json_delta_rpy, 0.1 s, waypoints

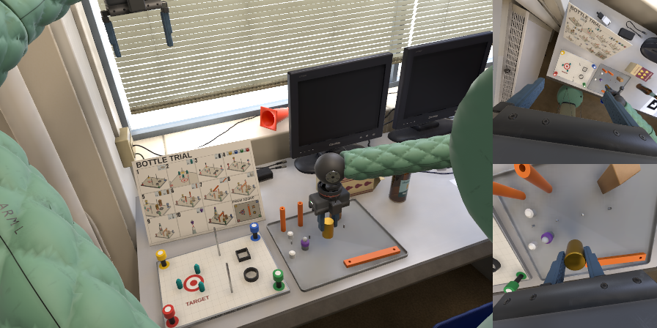R 679 -271 839, 0 0 -100, -15 -99 0, 34. L 897 104 1415, 0 0 -100, 0 -100 0, 110. Base. Camera 67 251 1585, 77 -34 -54, -46 -88 -10

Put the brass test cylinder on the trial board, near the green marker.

{"right": {"position": {"x": 5.2, "y": 50.3, "z": 18.5}, "rotation": {"roll": -0.1, "pitch": 0.2, "yaw": 0.9}, "grip": 0.20}, "left": {"position": {"x": 0.4, "y": 0.1, "z": -0.5}, "rotation": {"roll": -0.1, "pitch": -0.1, "yaw": 0.0}}, "base": {"forward": -0.1, "left": 0.0, "turn_left": 0.0}}
